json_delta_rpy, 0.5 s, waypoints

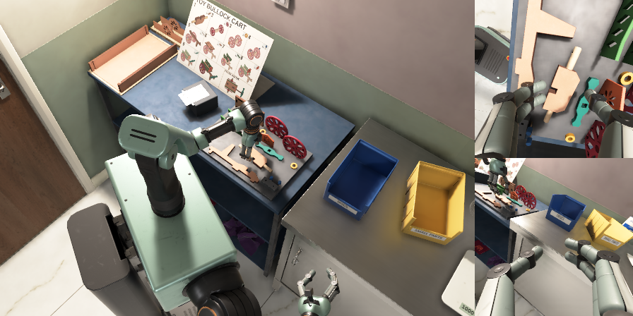R 400 -174 177, 69 66 -29, 71 -56 42, 34, tips 0 -26 145, 12 25 146, -12 25 146. L 455 373 71, 1 -1 -100, 82 58 1, 60, tips 0 57 145, 12 -20 147, -12 -20 147. Base. Camera 4 -401 1367, 25 50 -83, 89 -45 0

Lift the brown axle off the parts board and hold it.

{"right": {"position": {"x": -0.5, "y": 0.5, "z": -0.4}, "thumb": {"thumb_x": 0.0, "thumb_y": -0.3, "thumb_z": 0.1}, "index": {"index_x": 0.0, "index_y": -0.2, "index_z": 0.1}, "middle": {"middle_x": 0.0, "middle_y": -0.2, "middle_z": 0.1}}, "left": {"position": {"x": 5.3, "y": -11.6, "z": -6.0}, "rotation": {"roll": 0.2, "pitch": 1.0, "yaw": -16.2}, "grip": 0.47, "thumb": {"thumb_x": 0.0, "thumb_y": 0.0, "thumb_z": -0.2}, "index": {"index_x": 0.0, "index_y": 0.3, "index_z": -0.1}, "middle": {"middle_x": 0.0, "middle_y": 0.3, "middle_z": -0.1}}, "base": {"forward": -0.5, "left": -0.1, "turn_left": 0.0}}
